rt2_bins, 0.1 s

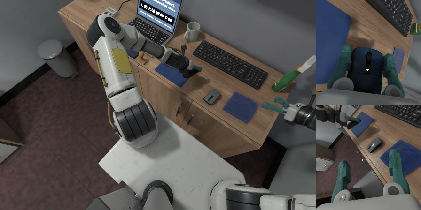R 460 -145 242, 23 83 -51, 86 -42 -30, 72. L 515 213 98, 60 -41 -69, 5 -84 54, 56. Camera -11 38 792, 32 25 -91, 62 -78 0

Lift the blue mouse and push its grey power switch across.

0 128 128 128 128 128 128 0 131 137 124 142 124 126 89
